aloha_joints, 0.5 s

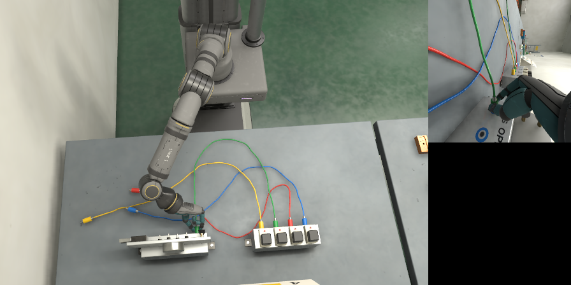R joints 13 61 -21 60 -102 -74 11, 644 -95 50, 67 9 -73, -14 99 0, 1, tips 16 30 104, 14 50 105, 6 38 52. Torso joints 541. Base. Camera 853 -57 1282, -37 3 -93, 7 100 0
[0.231, 1.066, -0.359, 1.042, -1.781, -1.285, 0.186, 0.02, 0.016, 0.030, 0.104, 0.014, 0.050, 0.105, 0.006, 0.038, 0.052, 0.541, 0.000, 0.000, 0.000]

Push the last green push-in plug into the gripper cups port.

[0.227, 1.043, -0.361, 1.082, -1.779, -1.282, 0.165, 0.00, 0.016, 0.052, 0.093, 0.018, 0.026, 0.093, 0.005, 0.038, 0.052, 0.541, 0.000, 0.000, 0.000]
